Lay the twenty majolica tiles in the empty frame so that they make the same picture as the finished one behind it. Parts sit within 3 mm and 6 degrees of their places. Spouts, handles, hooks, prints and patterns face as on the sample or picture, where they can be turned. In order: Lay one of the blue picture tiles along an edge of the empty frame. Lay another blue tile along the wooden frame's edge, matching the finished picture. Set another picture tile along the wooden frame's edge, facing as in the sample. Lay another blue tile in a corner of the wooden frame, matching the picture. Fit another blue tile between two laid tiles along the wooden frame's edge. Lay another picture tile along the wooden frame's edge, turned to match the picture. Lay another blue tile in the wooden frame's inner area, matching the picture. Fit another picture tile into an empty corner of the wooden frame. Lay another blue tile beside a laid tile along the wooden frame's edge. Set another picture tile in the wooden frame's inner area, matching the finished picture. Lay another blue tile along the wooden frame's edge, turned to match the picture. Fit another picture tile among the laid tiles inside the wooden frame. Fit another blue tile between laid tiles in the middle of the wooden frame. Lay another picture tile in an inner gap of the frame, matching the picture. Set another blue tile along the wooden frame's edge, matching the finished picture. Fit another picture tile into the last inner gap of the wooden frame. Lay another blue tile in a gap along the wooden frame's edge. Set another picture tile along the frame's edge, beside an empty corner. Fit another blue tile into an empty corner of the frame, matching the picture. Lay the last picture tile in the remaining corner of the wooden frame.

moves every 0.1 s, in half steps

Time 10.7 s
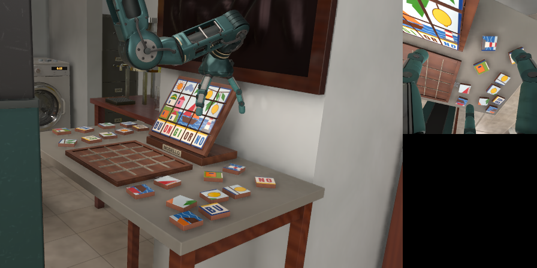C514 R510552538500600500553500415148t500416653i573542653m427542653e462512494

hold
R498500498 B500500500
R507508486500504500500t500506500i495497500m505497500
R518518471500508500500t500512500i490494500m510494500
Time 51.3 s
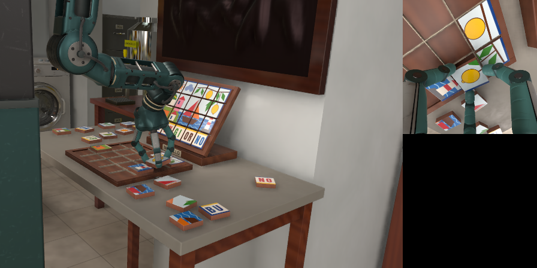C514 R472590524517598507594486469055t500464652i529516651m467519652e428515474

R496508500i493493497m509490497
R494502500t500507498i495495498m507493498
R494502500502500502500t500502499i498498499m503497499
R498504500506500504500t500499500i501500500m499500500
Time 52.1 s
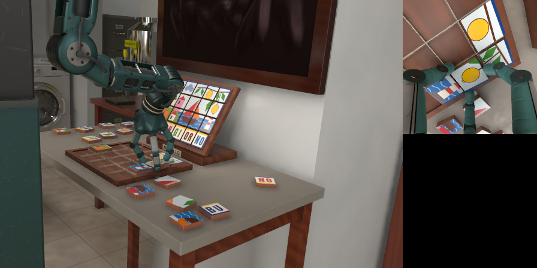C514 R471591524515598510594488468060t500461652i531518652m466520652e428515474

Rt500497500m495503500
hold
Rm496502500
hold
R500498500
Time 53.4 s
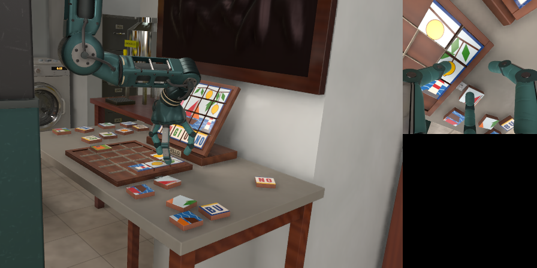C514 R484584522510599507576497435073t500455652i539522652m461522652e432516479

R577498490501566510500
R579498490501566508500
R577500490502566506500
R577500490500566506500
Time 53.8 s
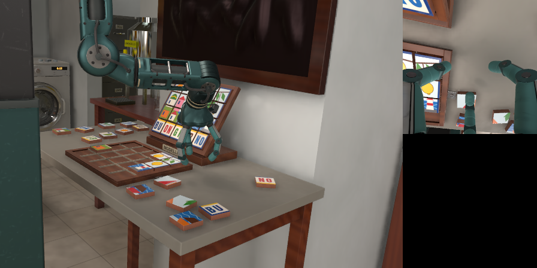C514 R501584519506600504534502406073t500455652i539522652m461522652e441516483

R577500490500566506500
R577500490500566504500
R577500490500566504500
R577500490500566504500
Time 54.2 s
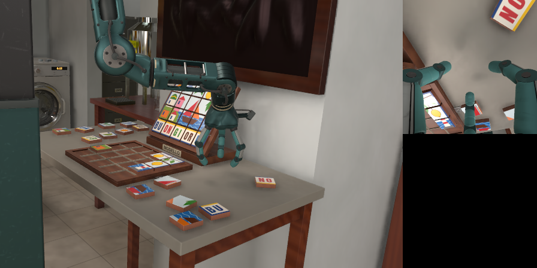C514 R518584517502600502484502401073t500455652i539522652m461522652e451516485

R577502490498568502500
R575502490498566502500
R573506491500564500500
R573510489498564500500
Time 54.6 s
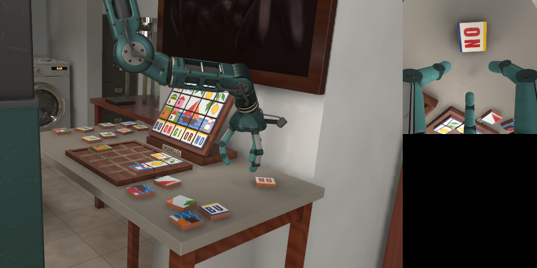C514 R535585515500600501438500422073t500455652i539522652m461522652e461513487

R563514491498556500500
R551516494500544498500
R536516497500532498500
R522512498500522500500
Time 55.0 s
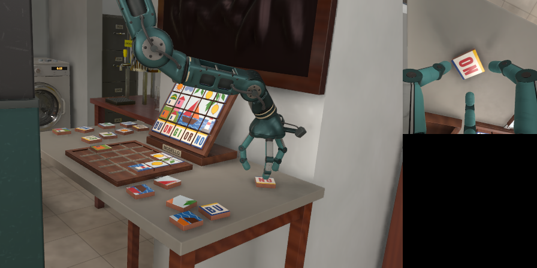C514 R547589513500600500415500448073t500455652i539522652m461522652e471510490

R510508499
hold
hold
hold
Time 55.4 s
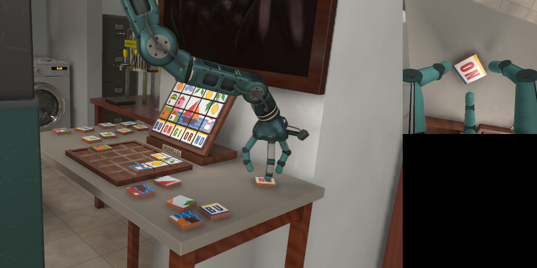C514 R548590513500600500412500452073t500455652i539522652m461522652e472509490

R500518498t500501500i498499500m502499500
R502534498500502500500t500505500i494496500m507496499
R502528498i496498500m504498500
R502514500t500509500i493496500m507496500
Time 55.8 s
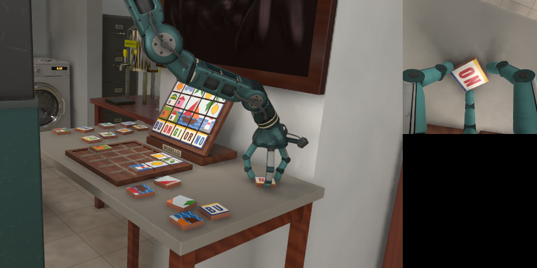C514 R549595512500600500412500453064t500460652i535520652m466520652e475508491

Rt500504501i497498501m503498501
Rt500501500i497498500m500500501
Rt500498500i496498500
Rt500504499m504497499
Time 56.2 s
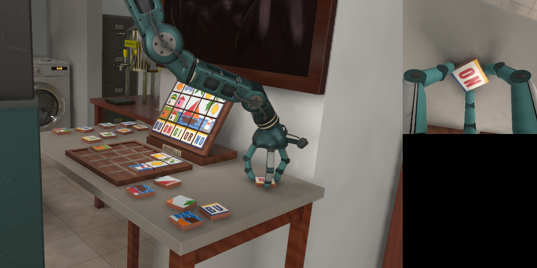C514 R548595512500600500412500453059t500461653i530517652m466519653e476508491

Rt500509498i493496498m510494497
Rt500513497i490494496m514492495
R500498500t500511497i490494496
R500482500
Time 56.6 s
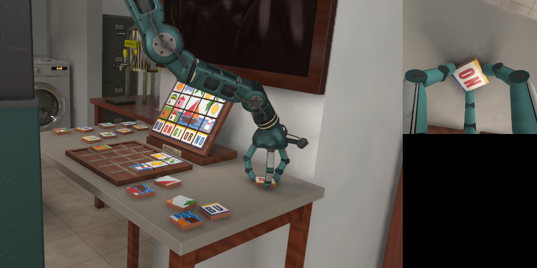C514 R548595512500600500412500453054t500463652i528516651m468518652e475508491

R498466500500498500500
R488464503498492498500
R474468504498486500500
R455474507500478500500
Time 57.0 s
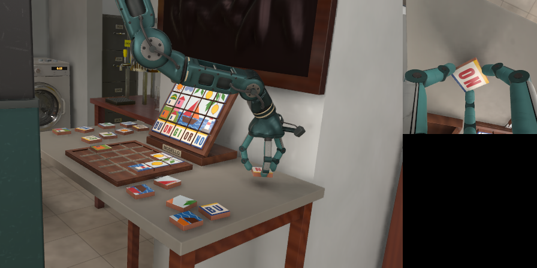C514 R544587513500600499416500446054t500463652i528516651m468518652e469511490

R439476509500468500500
R419484514500458502500
R406492519500450502500
R396498520500446500500
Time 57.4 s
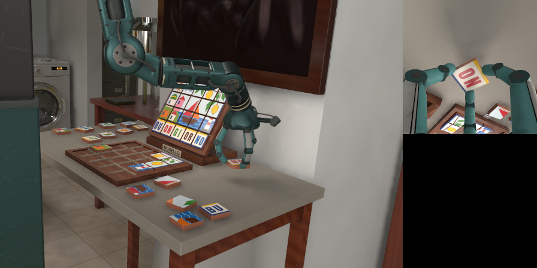C514 R526584517501600499439500421054t500463652i528516651m468518652e454515486

R394498520500444500500
R394500518500444502500
R394502520500444504500
R394502520498444504500
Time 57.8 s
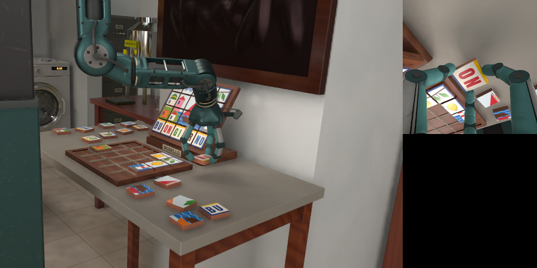C514 R502584521501600499478499403054t500463652i528516651m468518652e438516482

R394500520498444502500
R396500522498444502500
R396500522498444504500
R396500522500444504500
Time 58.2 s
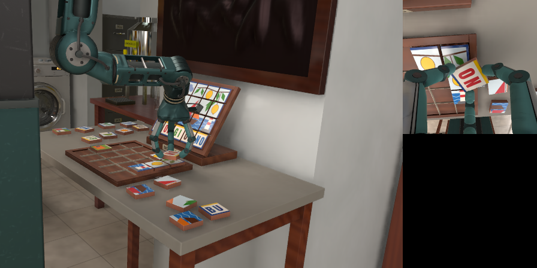C514 R479584526501600497521497402054t500463652i528516651m468518652e428515476

R394502522500442504500
R394502520498444504500
R396500520498444504500
R396500520498444506500
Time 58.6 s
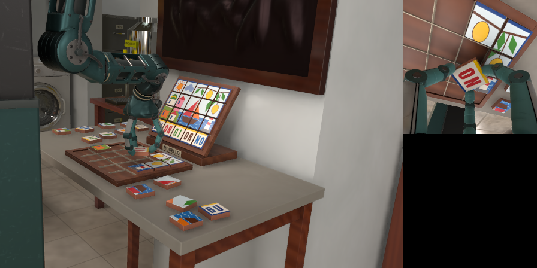C514 R455584530501600495561496421054t500463652i528516651m468518652e427514467

R396502520496446506500
R396504520496446506500
R398504520498448506500
R408506519498454506500
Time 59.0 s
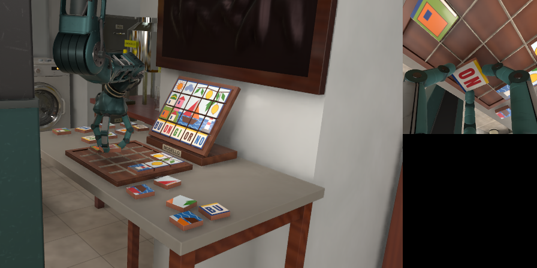C514 R433585534501600492588496452054t500463652i528516651m468518652e435515465

R423508516498462506500
R443508512498472504500
R461508509498482504500
R482504505500492504500
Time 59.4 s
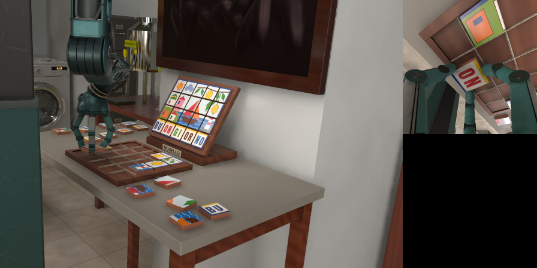C514 R422587536500600491595497470054t500463652i528516651m468518652e439516471

hold
R500500500
R500500502500500500500
hold
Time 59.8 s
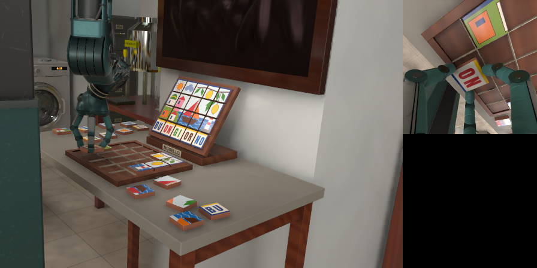C514 R421587536500600491595498470054t500463652i528516651m468518652e439516471

R500502502t500511497i491496498m513493497
R500512500
R502522500
R502522500
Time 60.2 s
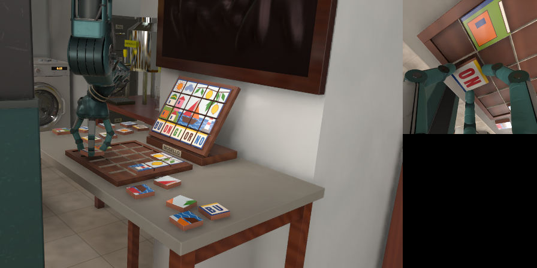C514 R422590536500600491595498470054t500463652i528516652m468518653e439516472

R500514502
R500508506
R500504506502498500500t500508498i493497498m510495497
R500504502510498501500t500503499i498499499m503498499
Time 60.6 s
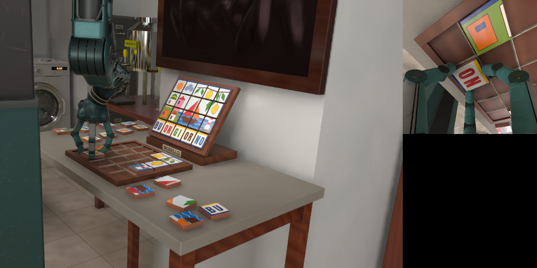C514 R421592537500600492596498471055t500463652i528516652m468519653e439516473

R500506496516500501500t500499500i501500500m499500500
Ri501501500
R500500498504500500500t500498500i502501500m499501500
Rt500498500i502501500m498501500
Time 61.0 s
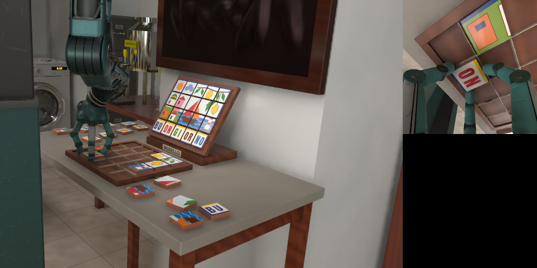C514 R422592537499600499596501471059t500460652i530517652m466520653e439515469

Rt500495500i506503500m496502500
Rt500496500i506504501
Rt500498500m498501500
hold
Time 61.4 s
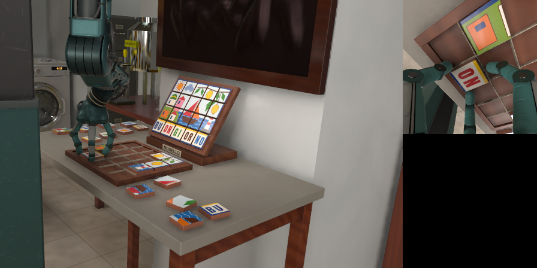C514 R422592537499600499596501471068t500457652i536521653m463521653e439515469

R500500500
R500496500i501501500
R500480500
R502464500500502500500
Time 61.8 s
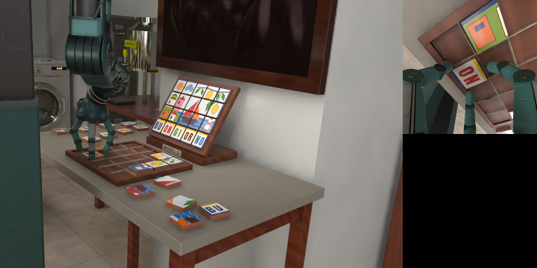C514 R422589537499600499596501471069t500457652i537521653m463521653e439515469

R518468497500508500500
R538482497500516500500t500498500i503501500m498501500
R561490495500528500500
R577490490498536500500t500498500m498501500
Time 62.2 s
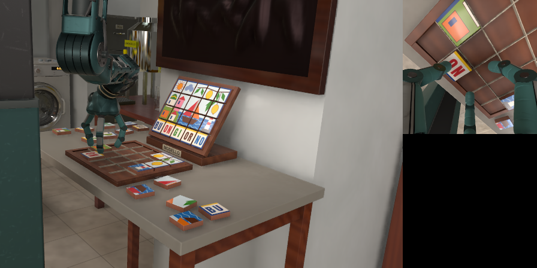C514 R432585536498600499590501456073t500455652i539522653m462522653e436515465

R591492487498544498500
R602496482500548498500
R604500476500550498500
R602500472498552496500
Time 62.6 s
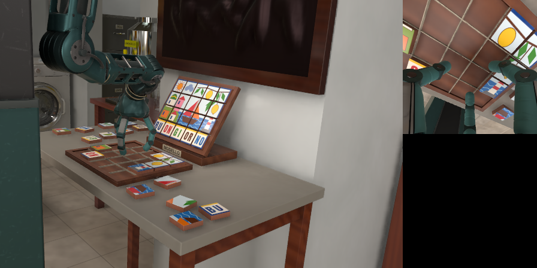C514 R453584531498600500568501426074t500455652i539523653m461522653e428514466

R599500465498554496500
R595500459498556498500
R588502448498558498500
R581502440498558496500
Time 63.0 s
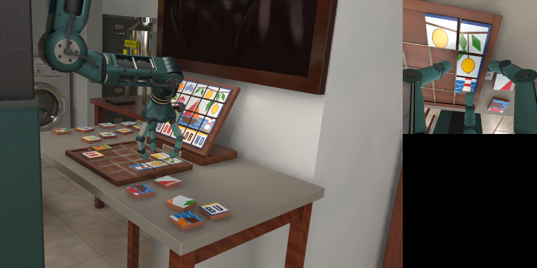C514 R473584521499600500531500405074t500455652i539523653m461522653e423514473

R571500431498560496500
R562500422498560498500
R552500416498560498500
R547500409498560498500
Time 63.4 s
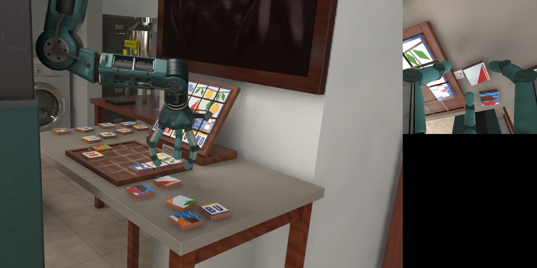C514 R486584504499600500486500401074t500455652i539523653m461522653e420514480

R539502405498560498500
R533502404498560498500
R527500402498560500500
R523500401498560500500
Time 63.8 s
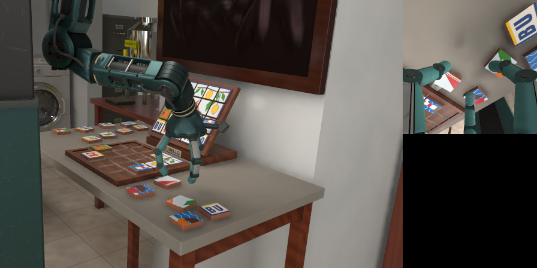C514 R493584483500600501443500418074t500455652i539523653m461522653e421514488

R519502401498560500500
R515504403498562500500
R511506403498562500500
R509510404498560500500
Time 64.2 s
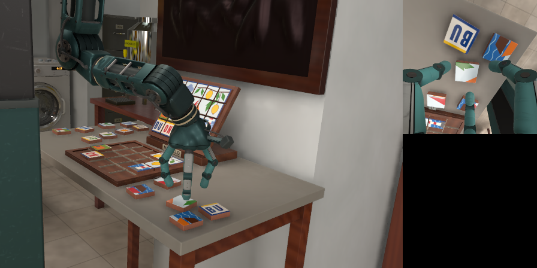C514 R496585461500600501412500452074t500455652i539523653m461522653e427515491

R506514416498554500500
R503518430498544500500
R504518448498532500500
R503516466498522500500
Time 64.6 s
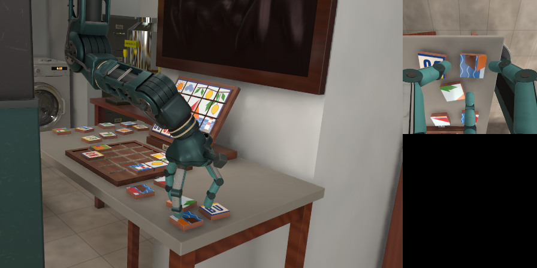C514 R497589448500600501402500480074t500455652i539523653m461522653e433516489

R501508484
R500502496498502500500
hold
hold
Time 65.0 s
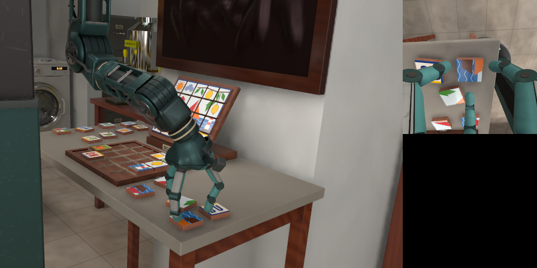C514 R497590446500600500402500483074t500455652i539523653m461522653e433516488

R500518502500502500500t500502500i497498500m503498500
R502534502t500506500i493496499m507496499
R502528500t500505500i496498500m504498500
R500514498t500508500i496498500m504498500
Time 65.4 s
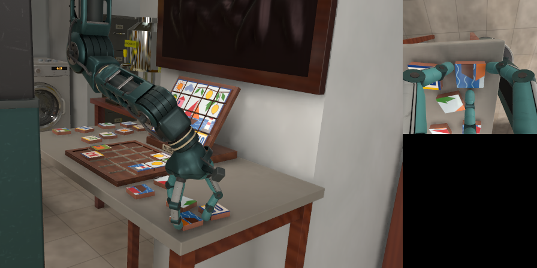C514 R497595447500600500401500484063t500460652i535520652m466520652e434516487

R500506500t500505500i496498500m504498500
Rt500505500
Rt500499500i501500500m504498500
Rt500503499i497498499
Rt500507498i491495498m506496498
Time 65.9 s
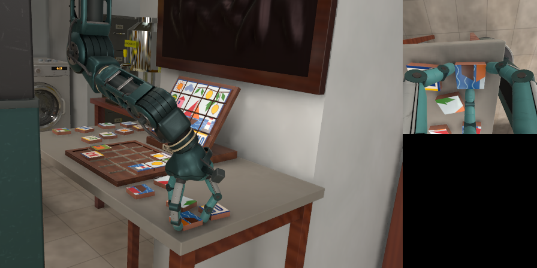C514 R497595447500600500401500484057t500463652i534520652m470517652e434516487

Rt500511497i486492496m510494496
R500496500m510494496
R500482500
R500466502
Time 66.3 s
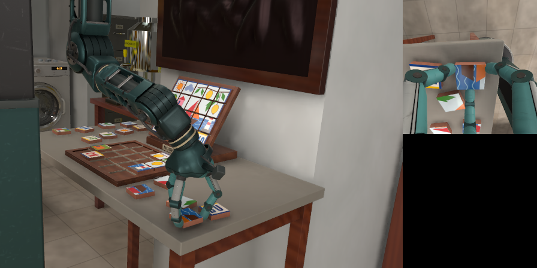C514 R497593447500600500401500484054t500464652i533519652m472516651e434516487

R497466510500490500500
R494472522500478500500
R491476537500464500500
R488478549500454500500
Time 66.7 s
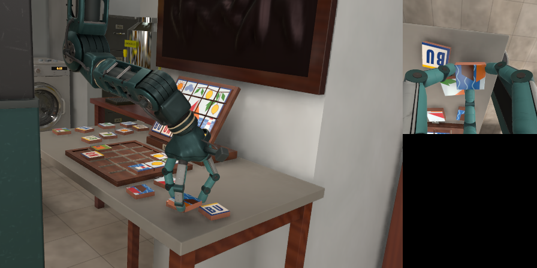C514 R495586453500600500407500464054t500464652i533519652m472516651e431516490

R486484559500444500500
R485490563500438500500
R483494565500438500500
R483496565500438500500
